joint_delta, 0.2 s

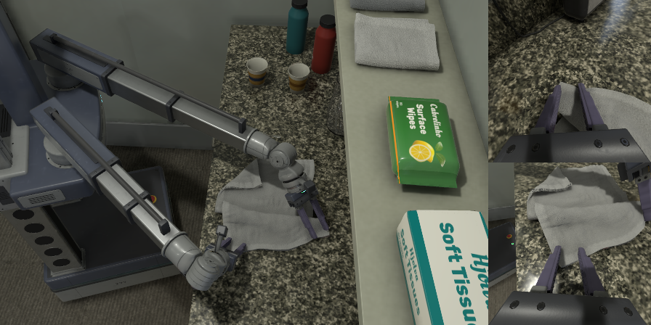R joints 60 117 117 44 -106 74, 470 -587 18, 44 57 -70, 79 -61 0, 33. L joints -46 219 234 22 -47 149, 708 -606 21, 27 -68 -68, -93 -37 0, 33. Torso joints 575. Camera 364 -1160 1174, 14 58 -80, 97 -25 -1

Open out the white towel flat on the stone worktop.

R499500500497501501500 L499502502488490507500
